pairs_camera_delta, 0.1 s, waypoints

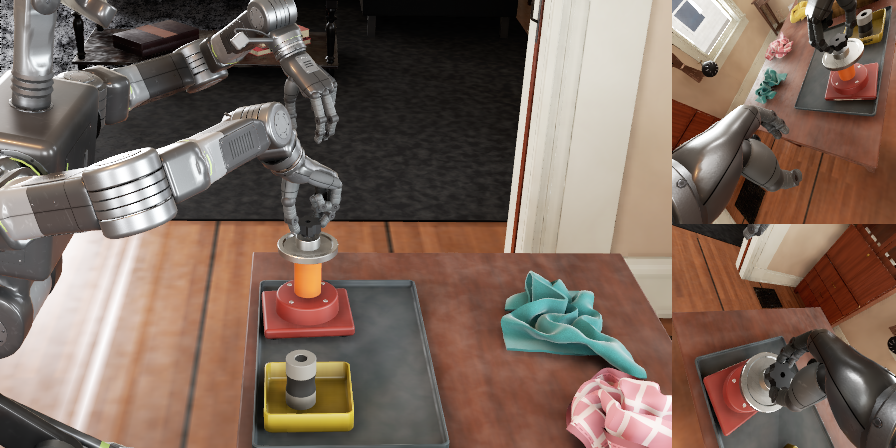R -46 -4 1646, -2 89 46, 75 -29 60, 36, tips 15 21 125, 24 71 125, 6 72 126, -10 40 66, -21 39 60. L -53 -176 1873, -2 89 46, -74 -32 59, 56, tips 15 -11 125, 23 -82 126, 6 -82 125, -10 -40 66, -22 -39 59. Base. Camera 945, 2 -89 -46

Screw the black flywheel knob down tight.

R: position x=+1 y=+1 z=+1 rotation rx=-0.5 ry=+21.5 rz=+11.2 grip=-17 thumb thumb_x=+1 thumb_y=+17 thumb_z=-4 index index_x=-1 index_y=-5 index_z=-1 middle middle_x=+0 middle_y=-6 middle_z=-3 ring ring_x=+0 ring_y=+0 ring_z=-3 little little_x=+0 little_y=+0 little_z=-2 | L: position x=+0 y=+0 z=+1 rotation rx=-0.3 ry=+0.0 rz=+0.7 grip=+1 thumb thumb_x=+0 thumb_y=+0 thumb_z=+0 index index_x=+0 index_y=+0 index_z=+0 middle middle_x=+0 middle_y=-1 middle_z=+0 ring ring_x=+0 ring_y=+0 ring_z=+0 little little_x=+1 little_y=+0 little_z=+0 | base forward=+0 left=+0 turn_left=+0.0
